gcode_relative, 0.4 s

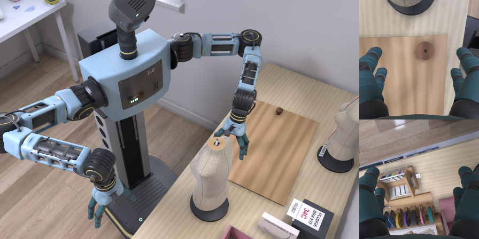R 409 -346 1053, 0 0 -100, 0 100 0, 112, tips 19 -66 131, 19 66 131, -19 66 131, -19 -66 131. L 438 156 945, 7 -27 -96, -96 -27 0, 108, tips 19 62 131, 19 -62 131, -19 -62 131, -19 62 132. Base. Camera 924 -525 1996, -51 45 -74, 66 75 0

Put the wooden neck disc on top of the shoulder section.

T2 G91 G1 X-12.5 Y-6.7 Z-48.4 A10.9 B2.9 C-0.2 S108.7
